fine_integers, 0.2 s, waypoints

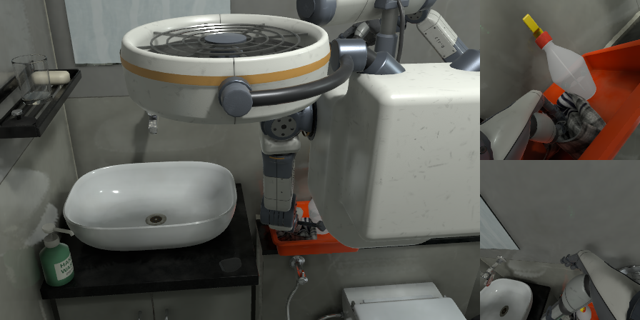R 442 -40 1233, -2 75 -66, 100 -3 -6, 96, tips 15 -12 123, 21 106 124, 4 106 125, -13 107 122, -28 104 102. L 464 42 627, 32 -10 -94, -89 30 -33, 0, tips 15 -38 125, 22 -50 126, 5 -50 126, -12 -47 122, -28 -49 109. Camera -772 342 1544, 88 -8 -46, -10 -100 0
44239,-3953,123253,-17501,-16580,-7230,9600,1494,-1201,12307,2112,10563,12425,394,10632,12533,-1255,10666,12163,-2815,10435,10224,46392,4202,62747,-16979,23657,-3922,0,1462,-3829,12464,2183,-5045,12572,516,-4975,12584,-1233,-4715,12194,-2802,-4926,10944

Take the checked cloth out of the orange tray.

44239,-3952,124953,-17501,-16583,-7240,9600,1492,-1200,12307,2112,10562,12425,393,10631,12533,-1256,10666,12164,-2816,10434,10224,46421,4301,64447,-16960,23649,-3921,0,1903,-7206,10816,1927,-3129,11664,504,-4011,12071,-1230,-4753,12186,-2793,-4922,10944
